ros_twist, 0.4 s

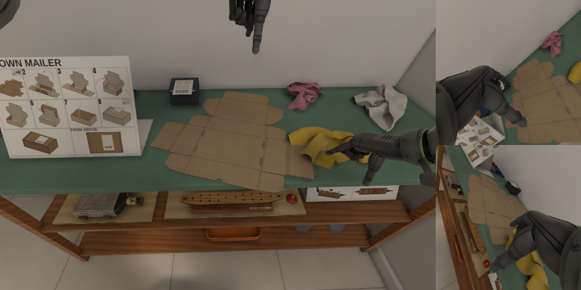R 411 -311 128, 9 12 -99, 81 56 14, 60, tips 13 -11 103, 13 88 104, 5 37 63, -8 34 56, -18 32 50. L 559 -85 355, 0 0 -100, -100 0 0, 60, tips 13 11 103, 13 -88 104, 5 -37 62, -8 -33 55, -18 -33 50. Base. Head -2 45. Camera 134 -5 488, 70 -2 -71, -3 -100 0

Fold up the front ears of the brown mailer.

right_twist: {linear: {x: 0.055, y: 0.138, z: -0.030}, angular: {x: -0.15, y: -0.27, z: 0.70}}
right_gripper: {position: 0.060}
right_thumb: {thumb_x: 0.000, thumb_y: 0.000, thumb_z: 0.000}
right_index: {index_x: 0.000, index_y: 0.000, index_z: 0.000}
right_middle: {middle_x: 0.000, middle_y: 0.000, middle_z: 0.000}
right_ring: {ring_x: 0.000, ring_y: 0.000, ring_z: 0.000}
right_little: {little_x: 0.000, little_y: 0.000, little_z: 0.000}
left_twist: {linear: {x: 0.000, y: 0.000, z: 0.000}, angular: {x: 0.00, y: 0.00, z: 0.00}}
left_gripper: {position: 0.060}
left_thumb: {thumb_x: 0.000, thumb_y: 0.000, thumb_z: 0.000}
left_index: {index_x: 0.000, index_y: 0.000, index_z: 0.000}
left_middle: {middle_x: 0.000, middle_y: 0.000, middle_z: 0.000}
left_ring: {ring_x: 0.000, ring_y: 0.000, ring_z: 0.000}
left_little: {little_x: 0.000, little_y: 0.000, little_z: 0.000}
cmd_vel: {linear: {x: 0.000, y: 0.000}, angular: {z: 0.000}}
head: {pan: 0.00, tilt: 0.00}
